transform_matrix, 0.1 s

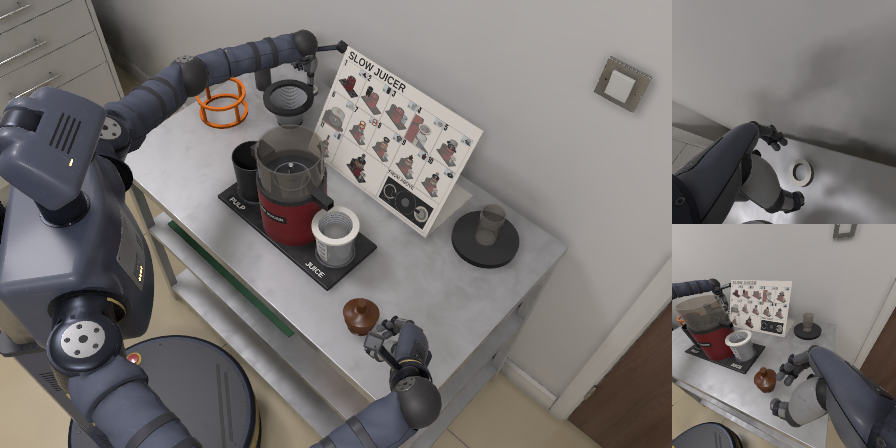R 537 -225 231, -41 49 -77, 77 64 0, 26, tips 15 26 124, 24 67 126, 6 67 125, -10 40 66, -21 39 60. L 561 704 54, 0 0 -100, -11 -99 0, 70, tips 15 -4 124, 23 -89 125, 6 -89 125, -10 -41 66, -21 -39 60. Base. Camera 365 -697 1245, 12 59 -80, 98 -19 1
right matrix: -0.493 0.766 -0.413 0.537 0.589 0.643 0.490 -0.225 0.640 -0.002 -0.768 0.231; gripper: 0.026; thumb: 0.015 0.026 0.124; index: 0.024 0.067 0.126; middle: 0.006 0.067 0.125; ring: -0.010 0.040 0.066; little: -0.021 0.039 0.060
left matrix: 0.994 -0.113 0.001 0.561 -0.113 -0.994 0.003 0.704 0.001 -0.004 -1.000 0.054; gripper: 0.070; thumb: 0.015 -0.004 0.124; index: 0.023 -0.089 0.125; middle: 0.006 -0.089 0.125; ring: -0.010 -0.041 0.066; little: -0.021 -0.039 0.060
base: 0.000 0.000 0.000

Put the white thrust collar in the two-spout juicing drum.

right thumb: 0.015 0.026 0.125; index: 0.024 0.067 0.125; little: -0.021 0.040 0.059
left matrix: 0.994 -0.113 0.001 0.560 -0.113 -0.994 0.003 0.703 0.000 -0.003 -1.000 0.047; gripper: 0.065; thumb: 0.015 -0.009 0.124; index: 0.023 -0.084 0.125; middle: 0.006 -0.085 0.125
